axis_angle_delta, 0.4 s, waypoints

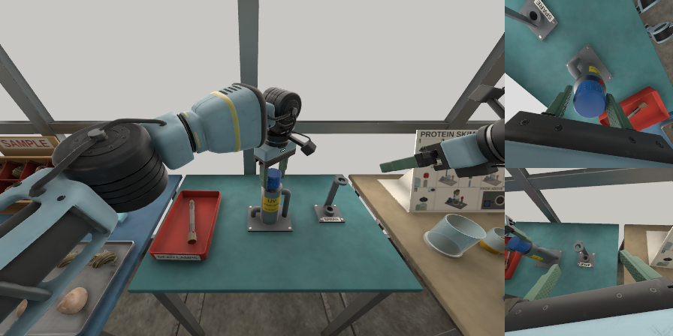R 538 -341 289, 66 24 -72, 35 -94 0, 110. L 595 -47 188, 1 0 -100, -64 77 -1, 60. Base. Head 2 36. Camera 210 2 503, 81 2 -59, 3 -100 0

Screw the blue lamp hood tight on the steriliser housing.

left position: 0.0 0.0 0.1; rotation: -0.02 0.00 1.00 49.2
